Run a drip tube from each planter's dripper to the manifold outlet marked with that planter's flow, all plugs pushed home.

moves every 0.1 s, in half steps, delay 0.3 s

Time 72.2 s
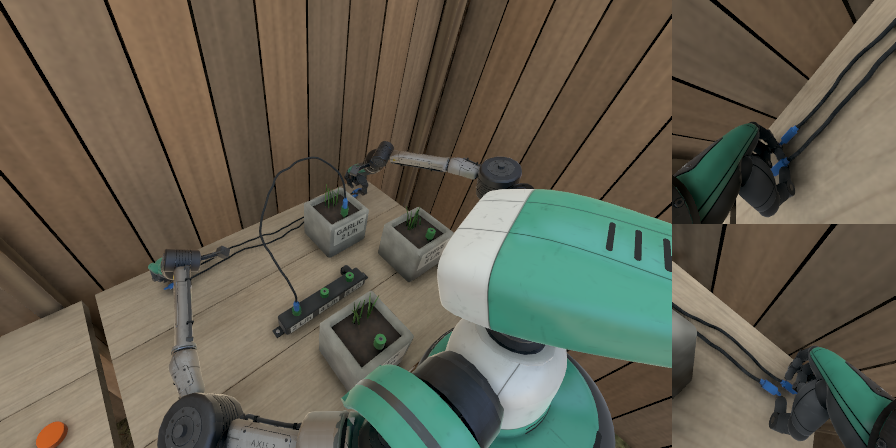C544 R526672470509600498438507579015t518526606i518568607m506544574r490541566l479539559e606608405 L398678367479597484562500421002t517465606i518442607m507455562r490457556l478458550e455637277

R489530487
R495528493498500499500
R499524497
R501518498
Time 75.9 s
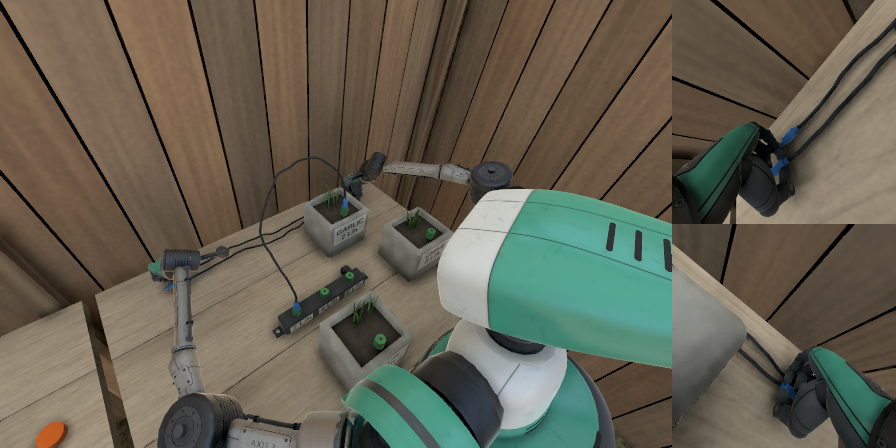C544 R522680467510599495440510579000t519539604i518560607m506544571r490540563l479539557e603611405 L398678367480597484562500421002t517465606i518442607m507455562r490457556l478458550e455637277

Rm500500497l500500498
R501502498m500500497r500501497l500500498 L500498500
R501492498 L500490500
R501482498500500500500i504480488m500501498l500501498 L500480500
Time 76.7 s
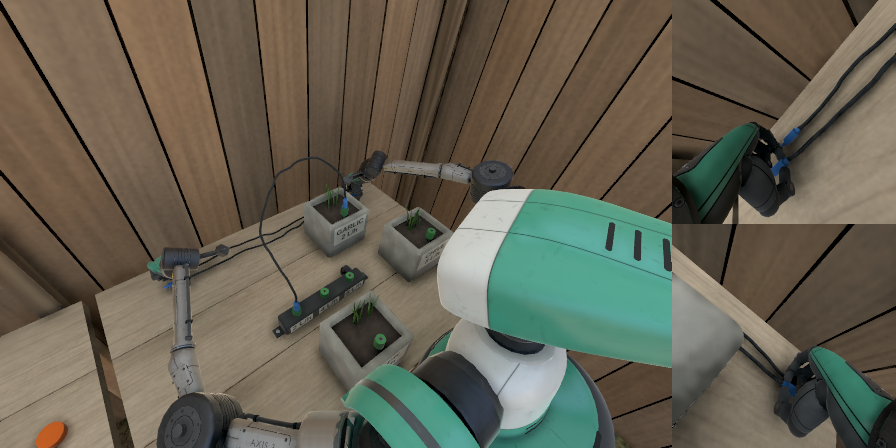C544 R523677467510599495440510579000t518540604i518560608m506544564r490541557l478541552e603610405 L398675367480597484562500421002t517465606i518442607m507455562r490457556l478458550e454636277

R500432500i505480487r499501499l500501499 L502434501
R499410497 L503412499
R500396496 L503396499
R503390495502500501500 L504392497e495454513
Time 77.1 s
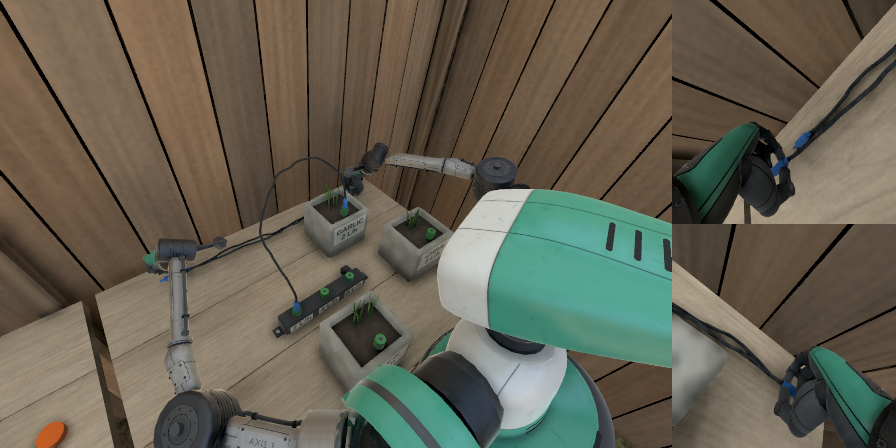C544 R522669467510599495440510579000t518540605i518560608m506545562r490542556l478541551e604606405 L398667367479597484562500421002t517465606i518442607m507455562r490457556l478458550e454633278

R505388491 L506390494502500501500
R507388488504500502500e509454489 L510392490504500502500e500476504
R510388485505500503500e512452486 L514392487504500505500e497460505
R513390480504500505500 L513394484504498505500i502510494e498452499
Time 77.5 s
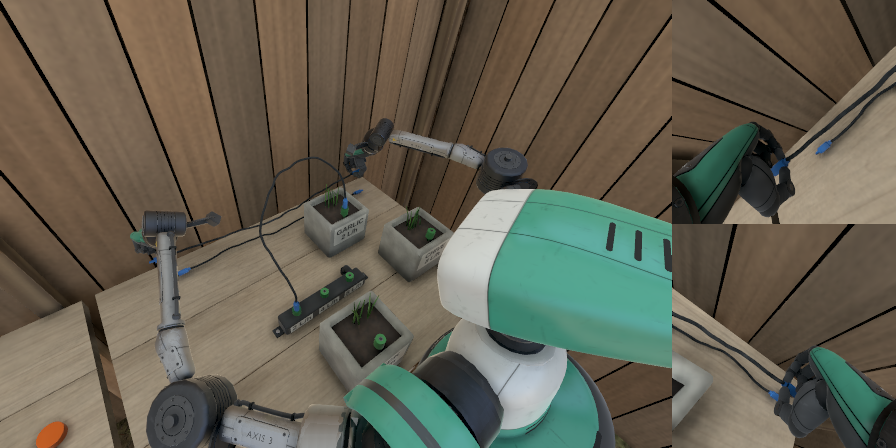C544 R523646466509600496440509579000t518540605i518560608m506545562r490542556l478542551e605597403 L399645367479597484561500421002t517465606i518442607m507455562r490457556l478458550e452624280

R516388479504500505500 L515390481505498503500t501493497i502509494
R518394480505500503500 L518396480505500503500
R515392481505500503500 L515396481506500506500
R513392480504500505500 L514398483506500506500
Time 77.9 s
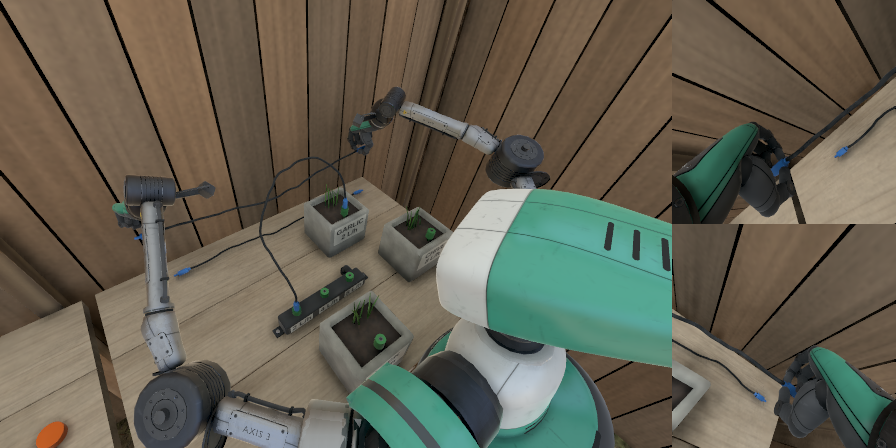C544 R525622463506600499439504579000t518540605i518560608m506545562r490542556l478542551e608588400 L401621364476596488562505422002t517465606i518442607m507455562r490457556l478458550e452615281

R515398481504500505500 L514402483505500503500
R514408483505500503500 L513410484505500503500
R509428487505500503500 L511432488503500504500
R507452492 L507456492501500503500
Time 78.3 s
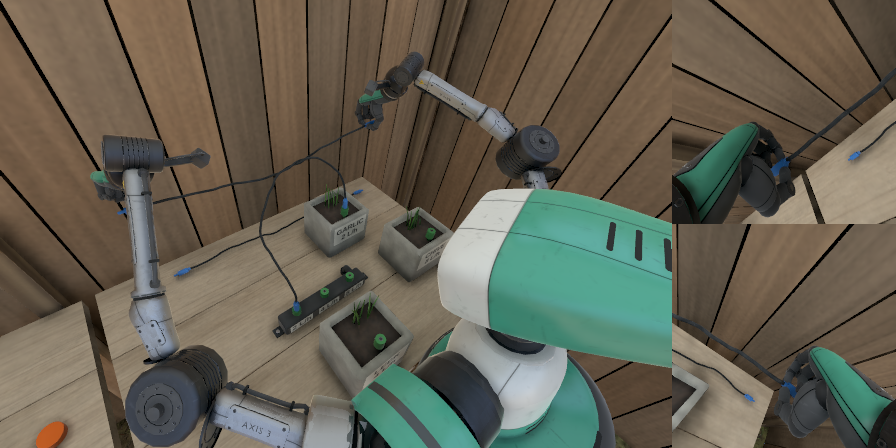C544 R528599459503600503439499580000t518540605i518560608m506545562r490542556l478542551e609580397 L405599360473596492562511422002t518466606i519442607m507455562r490457556l478458550e453606283

R504478497 L502478496
hold
R500500500 L500500500502500501500
hold
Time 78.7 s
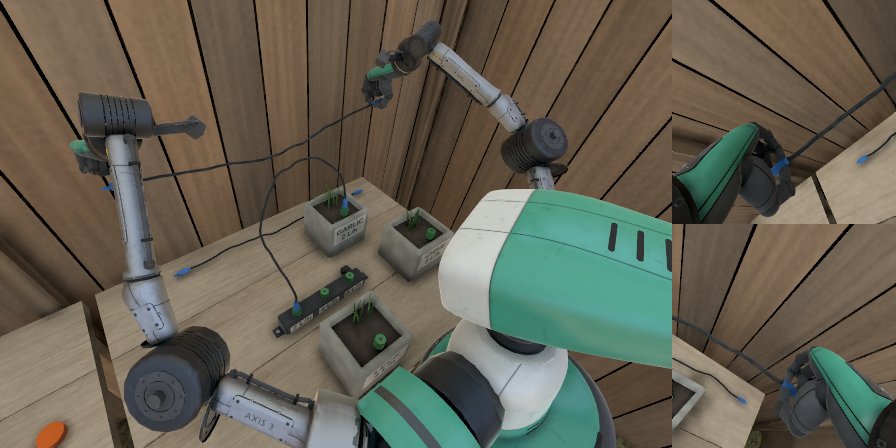C544 R530585456501600506439496579000t518540605i518560608m506545562r490542556l478542551e608576395 L407585358471596494561513422002t518466606i519442607m507455562r490457556l478458550e455601285

hold
hold
hold
hold
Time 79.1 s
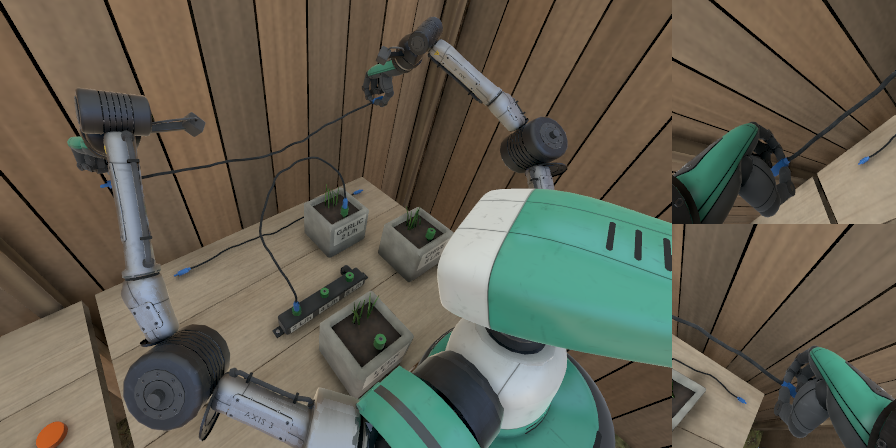C544 R530585456502600506439496579000t518540605i518560608m506545562r490542556l478542551e608576395 L406585358471596495561514422002t518466606i519442607m507455562r490457556l478458550e454601284

hold
R503498499
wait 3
B498501500
B492504500
B482509500
B473513501
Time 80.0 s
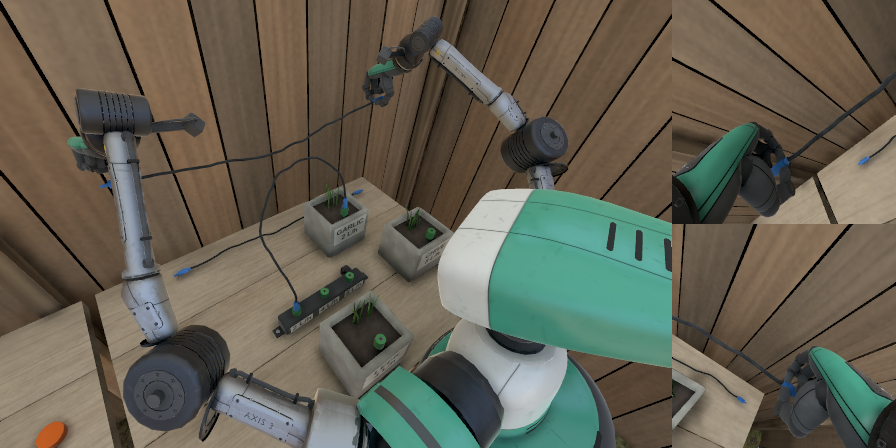C544 R530585456502600506439496579000t518540605i518560608m506545562r490542556l478542551e608576394 L406585358471596494561514422002t518466606i519442607m507455562r490457556l478458550e454601284

R503490486502500501500 B464517501
R501492489 B457521501
B452524501
B448526501
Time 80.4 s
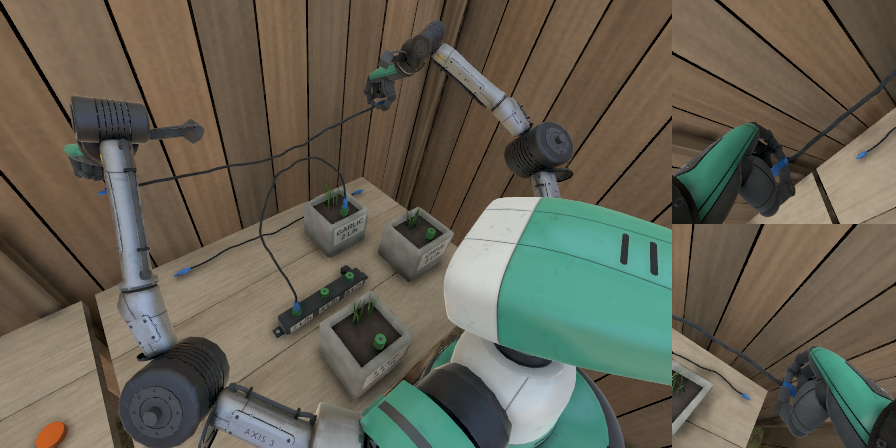C544 R531586447502600506439496579000t518540605i518560608m506545562r490542556l478542551e610576383 L408586349471596494561514422002t518466606i519442607m507455562r490457556l478458550e457601272

B444527501
B442528502
B442528502
B444527501
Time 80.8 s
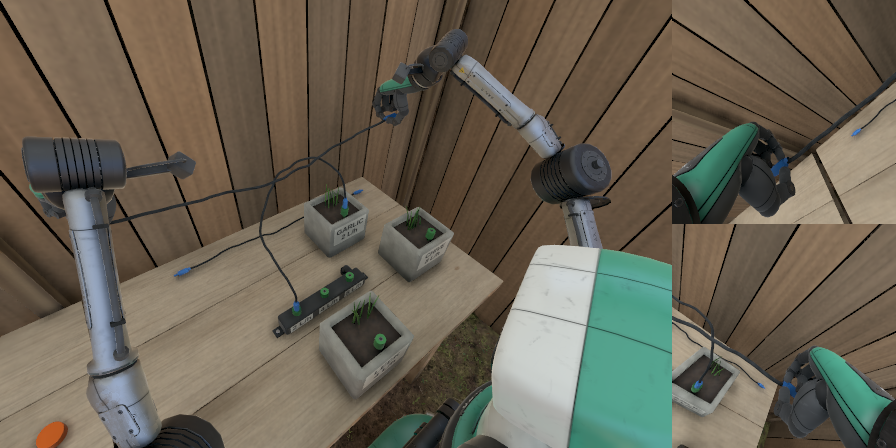C544 R536585423501600506439496579000t518540605i518560608m506545562r490542556l478542551e615577358 L413586324471596494562514422002t518466606i519442607m507455562r490457556l478458550e462601247

B447526501
B452524501
B458521501
B464517501
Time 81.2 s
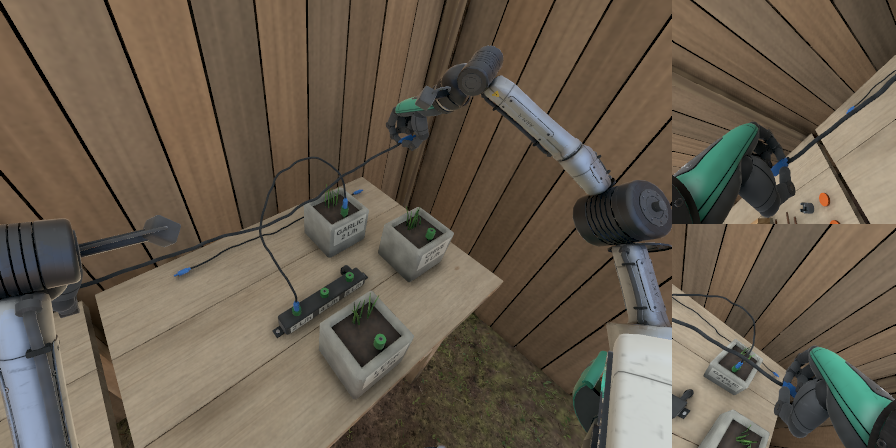C544 R541585395501600506439496579000t518540605i518560608m506545562r490542556l478542551e620577332 L419585295471596495562514423002t518466606i519442607m507455562r490457556l478458550e468601220

B472513501
B481509501
B491505500
L498502508
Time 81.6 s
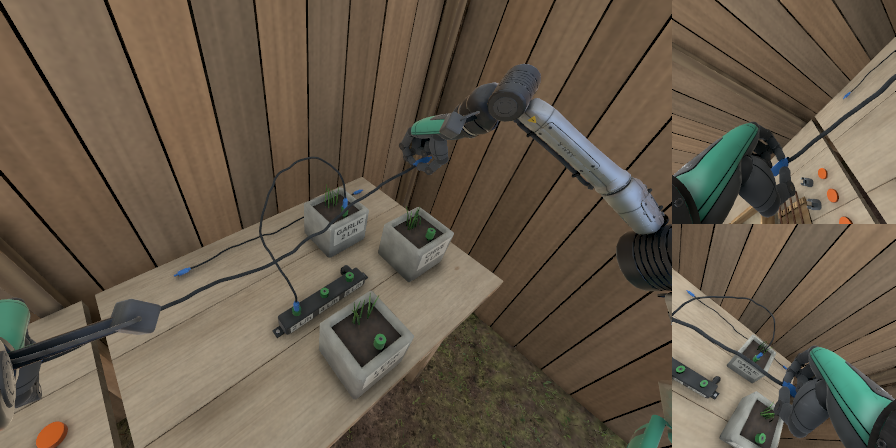C544 R545585375501600506438496579000t518540605i518560608m506545562r490542556l478542551e624577314 L423585276471596494562514423002t518466606i519442607m507455562r490457556l478458550e472601202

L498502508498500499500
hold
hold
hold
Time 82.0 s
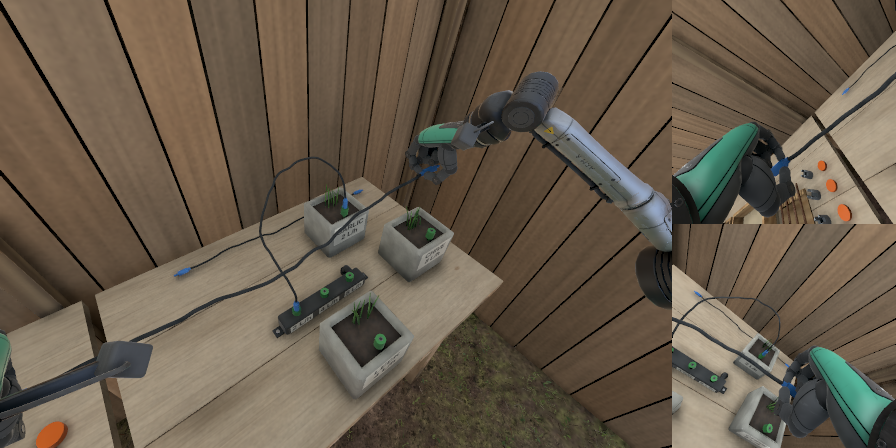C544 R545585372501600506438496579000t518540605i518560608m506545562r490542556l478542551e624577312 L423585272471596494562514423002t518466606i519442606m507455562r490457556l478458550e472601200

hold
hold
hold
hold
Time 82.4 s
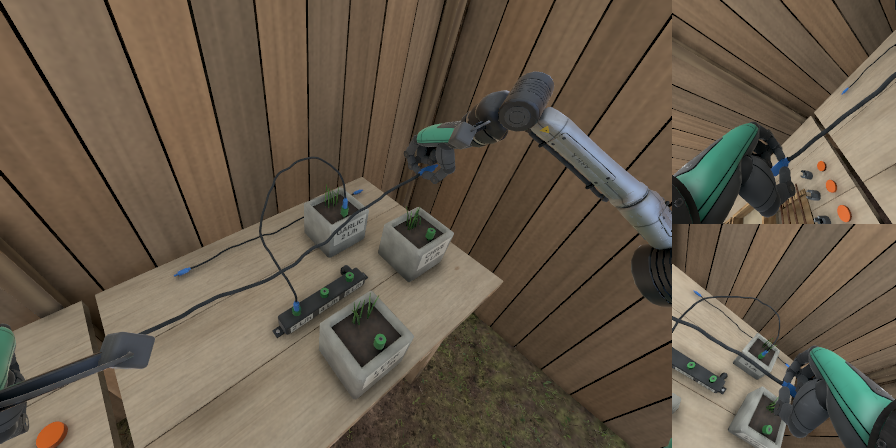C544 R546585372501600506438496579000t518540605i518560608m506545562r490542556l478542551e624576312 L424585272471596494562514423002t518466606i519442606m507455562r490457556l478458550e472601200

hold
R493500496497500505500 L522500498506498497500
R484502496492500510500 L546502500513494493500
R476504494488500514500 L568504501518492487500
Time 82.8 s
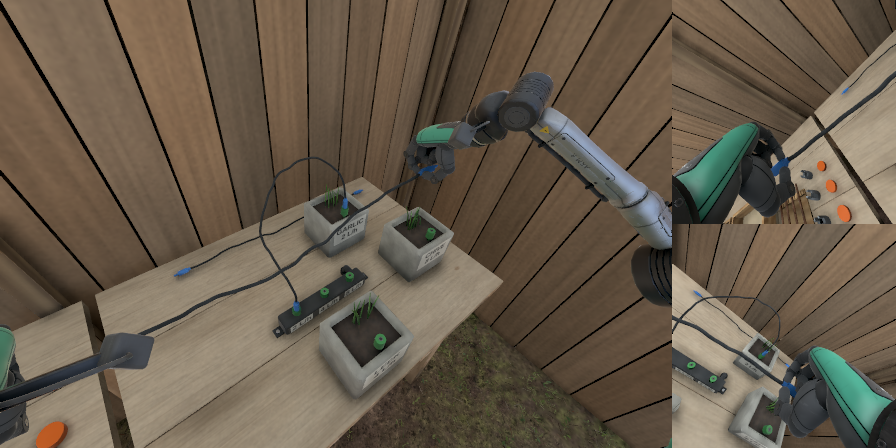C544 R545585372501600506438496579000t518540605i518560608m506545562r490542556l478542551e624577312 L423585273471596494562514423002t518466606i519442606m507455562r490457556l478458550e472601200

R468506492486502517500 L585504503525490484500t500490496i502511493
R465508490484502521500 L597506503528490481500t501488495i503513492
R463508489483500523500 L601508503529490480500t501486494i503514490
R465512490483500523500 L602508506528488479500t502484493i503516489e496526486
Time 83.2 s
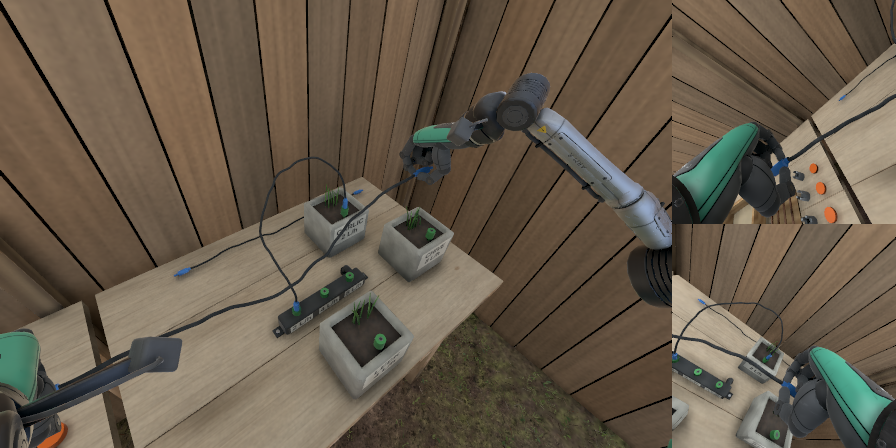C544 R540586371491600498439496579000t518540605i518560608m506545562r490542556l478542551e623578312 L438586273479598506568519429002t517466606i519442606m507455562r490457556l478458550e471606196

R465516490483502523500 L600510509528488479500t503482491i504518487e496512482
R466524488483502523500 L597514515529488480500t503482490e497512485
R465532485483500523500 L591520521529490480500e499524502
R468540484483500523500 L586522527529490480500e502530513
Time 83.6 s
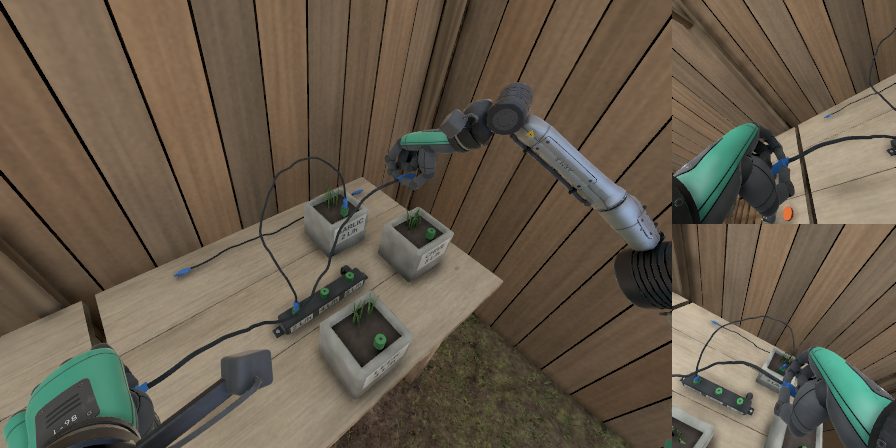C544 R532588369477597488440496580000t518540605i518560608m506545562r490542556l478542551e622582314 L457588275490597523575523438001t516465606i520442606m507455562r490457556l478458550e470612193

R468546483483502523500 L583526532528490479500
R471550482485502524500 L580528537528490481500t503486493i503516489
R471558482483500523500 L576532540528488481500t502490496i502512492m500499499r499499499
R470558479483500523500 L573532542529490480500t502494498i502509494
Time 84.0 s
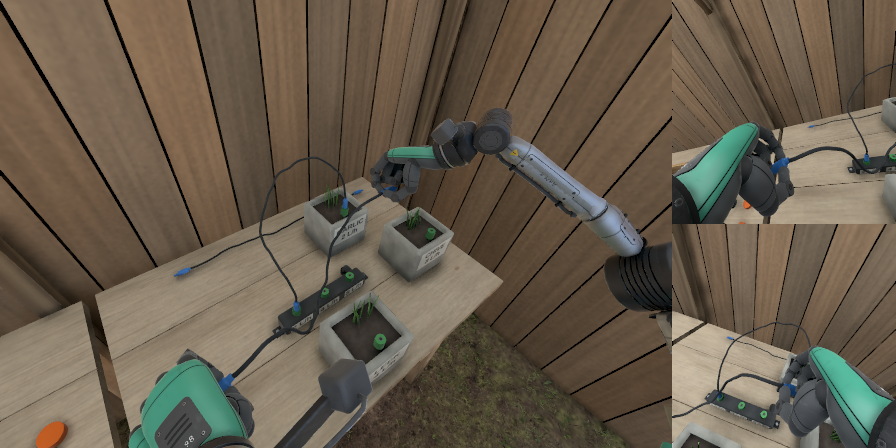C544 R524596365461589476442497581000t518541604i519557607m506545562r490542556l478542551e625588318 L477592280501590544583524450001t516464605i519442606m507455562r490457556l478458550e470618194

R470560479483502523500 L572534544529490480500r500500499
R472562480483502523500 L570534543529488480500m500500501r500501500
R472560480483500523500 L572532544528488481500e517532539
R472560480483500523500 L572532544528490481500
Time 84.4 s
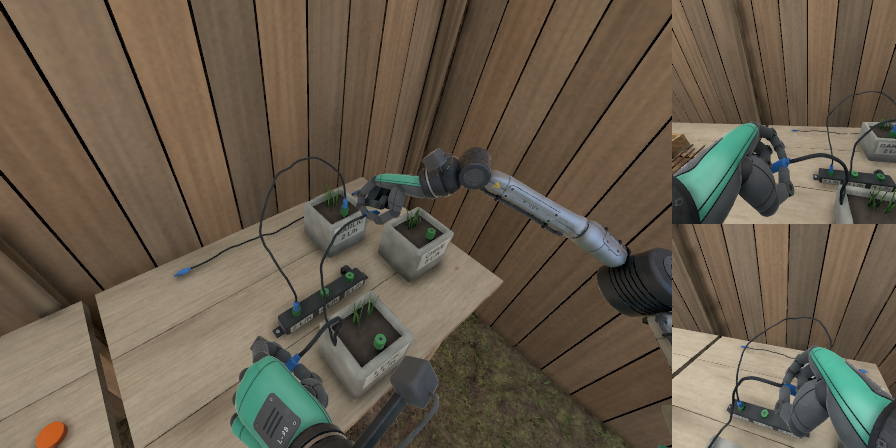C544 R517608360447578466443497582000t518541604i519557607m506545562r490542556l478542551e630598321 L494599290509578562590520462002t516465606i521443606m507454561r489456555l478458550e472626202

R472562480483502523500e506534506 L573534542528490481500
R470562479483500523500e503534504 L573536542529488480500
R470562479484500521500e495546504 L572536544528488481500
R469564481484502521500e491552504 L569536545528490483500
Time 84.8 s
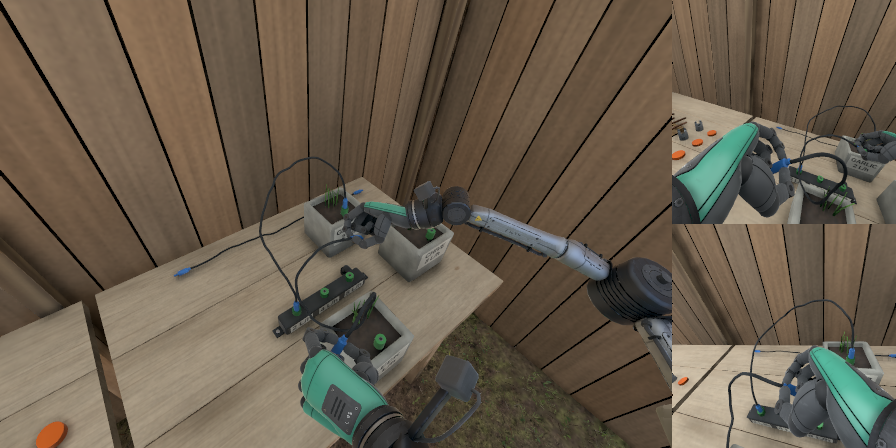C544 R510621356435563458444498583000t518541604i519557607m506545562r490542556l478542551e632606322 L510606300513561578595514473002t517466606i521443606m507454562r490457555l478458550e478634211

R470564484484502521500 L563538544528490483500t503492497i500508495e549548543
R470566493487500516500 L547546544522492485500
R470566504491500511500 L528552540516494491500
R472562517494500506500 L504554534509496496500
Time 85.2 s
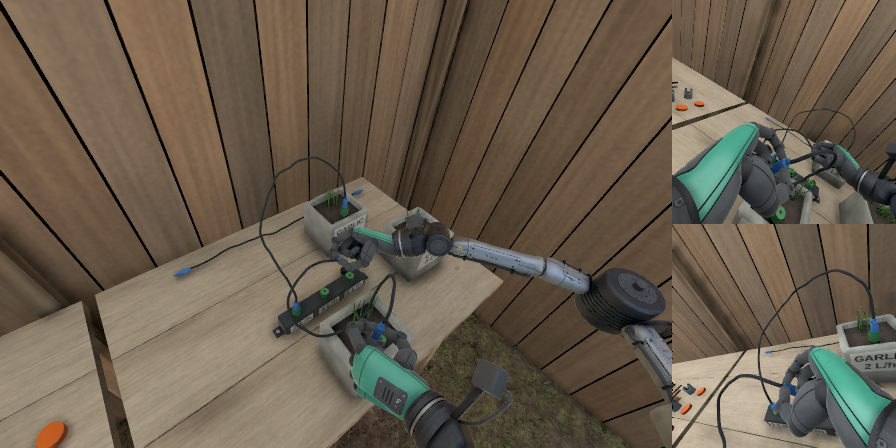C544 R503634351425546452445499584000t518541604i519557607m506545562r490542556l478542551e631617323 L525613310513541590599505484002t517466606i521443606m507454562r490457555l478458550e487642222

R477556521498502504500 L487554527
R484548516 L484548516e493514480
R493538508500500500500 L492538507
R501520503 L499520502
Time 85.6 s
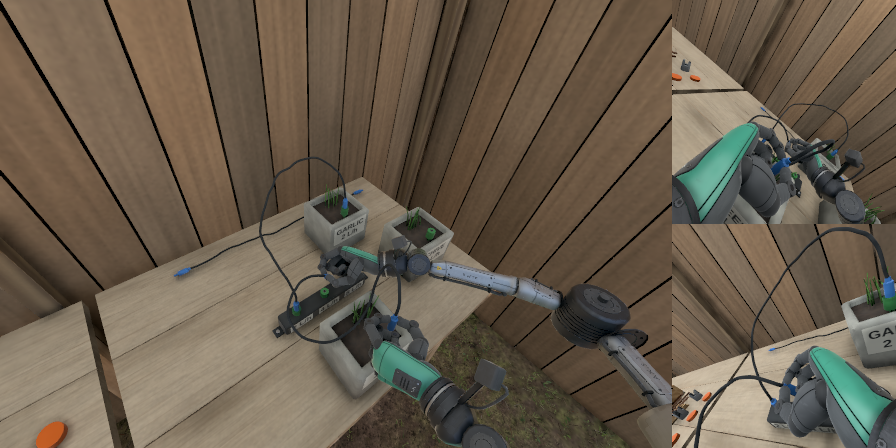C544 R497647353423538449445500584000t518541604i519557607m506545562r490542556l478542551e623629322 L530624319511531594599500488003t518466606i520443606m507454562r490457555l478458550e492650222

hold
L501500498
hold
hold
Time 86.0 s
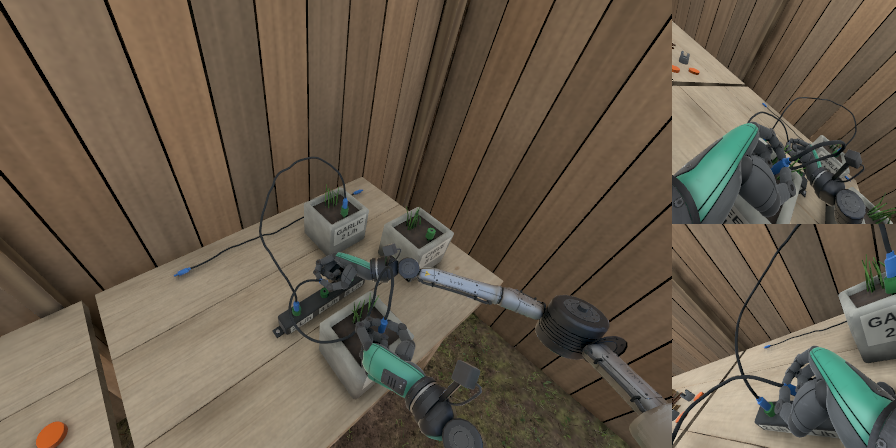C544 R495654355422538449445500584000t518541604i519557607m506545562r490542556l478542551e621633320 L528631320511531594599500488003t518466606i520443606m507454562r490457555l478458550e491651220

hold
hold
R499498497
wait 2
R500498500
hold
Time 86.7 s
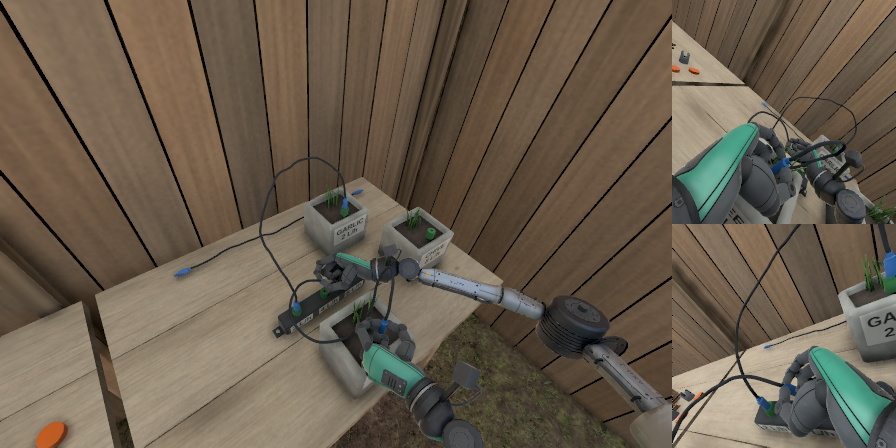C544 R495654355422538450445500584000t518541604i519557607m506545562r490542556l478542551e621633321 L528631320511531594599500488003t518466606i520443606m507454562r490457555l478458550e491651220

L501486498
L500464496
L498438495t502491496i500508496e498474520
L498416495e499460527
L499404493e501454532
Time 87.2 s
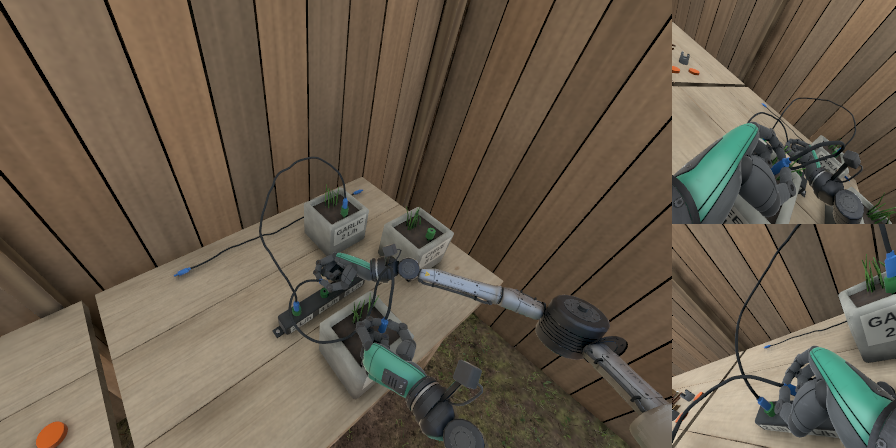C544 R495654355422538449445500584000t518541604i519557607m506545562r490542556l478542551e621633321 L528626320511531594599500488003t518466606i520443606m507454562r490457555l478458550e491650221

L499400490e504452534
L499402490e506450535
L499404493e498434529
L501416494e487422516
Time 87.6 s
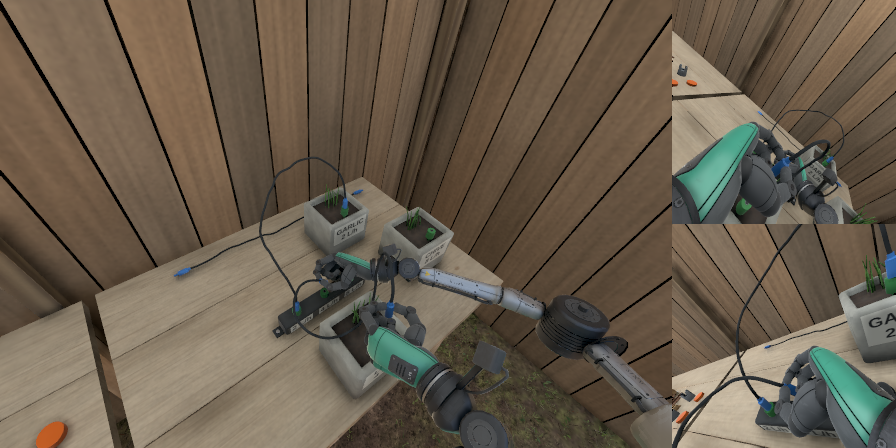C544 R495654355422538449445500584000t518541604i519557607m506545562r490542556l478542551e621633320 L528605318511532594599500488003t519466606i519443606m507454562r490457555l478458550e491641227

L501436494e485428503
L498462495e489454499
L499484497e496480500
Le498496499
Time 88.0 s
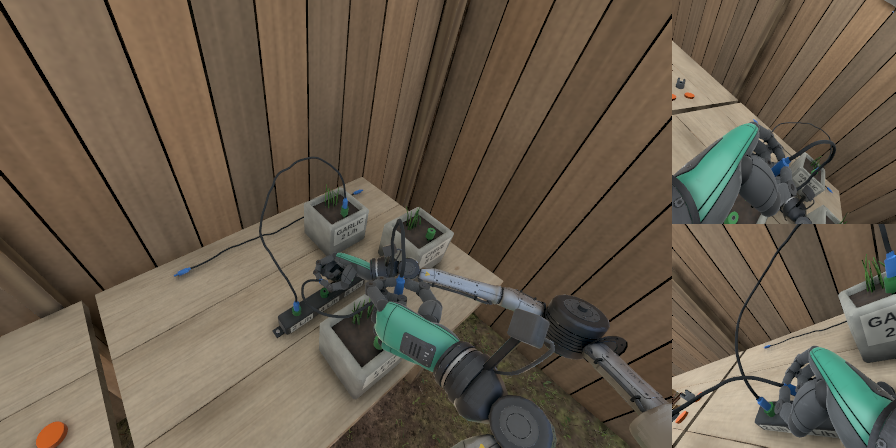C544 R495654355422538449445500584000t518541604i519557607m506545562r490542556l478542551e621633321 L528590317511532594599500488003t519466606i519443606m507454562r490457555l478458550e490626231

hold
hold
hold
hold
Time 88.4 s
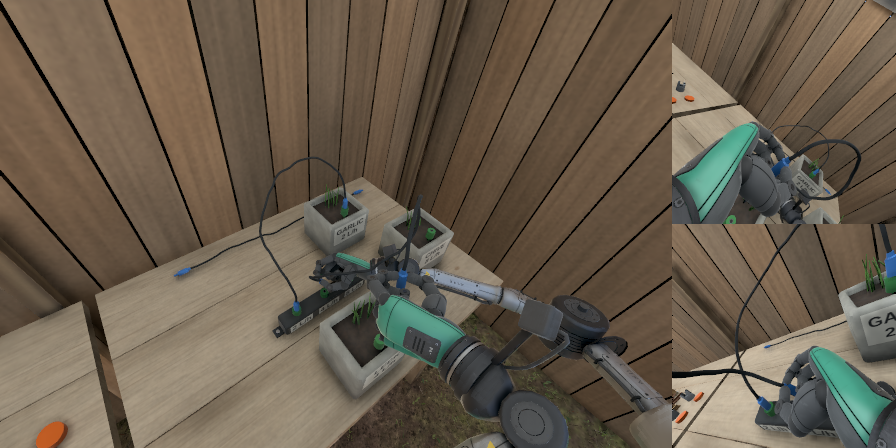C544 R495654355422538449445500584000t518541604i519557607m506545562r490542556l478542551e621633320 L527588317511532594599500488003t519466606i519443606m507454562r490457555l478458550e489623231

hold
hold
hold
hold
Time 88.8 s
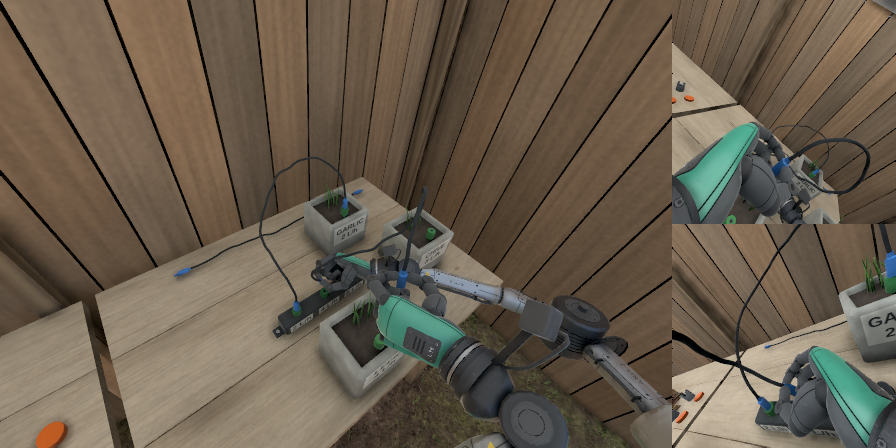C544 R495654355422538449445500584000t518541604i519557607m506545562r490542556l478542551e621633320 L527589317511532594599500488003t519466606i519443606m507454562r490457555l478458550e489623231

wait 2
Rt503517489i504483489r500501500
Rt502514492i503485491
Rt502512493i503486492
Rt501511494i502487493
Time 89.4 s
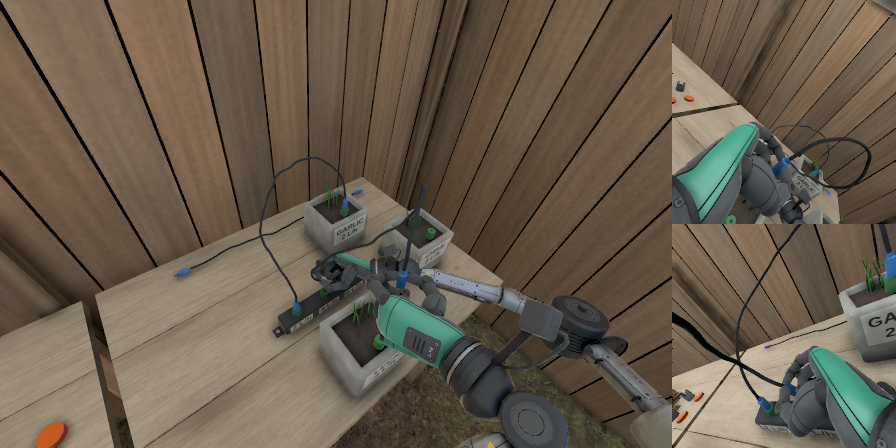C544 R495654355422538449445500584000t518541604i519557607m506545562r490543556l478542551e621633320 L527589317511532594599500488003t519466606i519443606m507454562r490457555l478458550e489623231

Ri502488494 Lt500491495i501507496
Rt501510495i500489494
hold
hold
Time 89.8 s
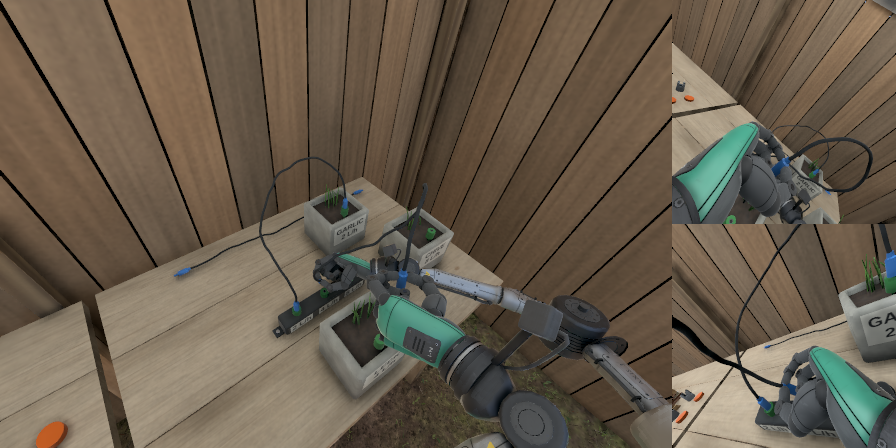C544 R495654355422538449445500584000t518540605i523556607m506545562r490543556l478542551e621633320 L527589317511532594599500488003t519466606i519442606m507454562r490457555l478458550e489623231

Ri502490494
Rt503510495
hold
hold
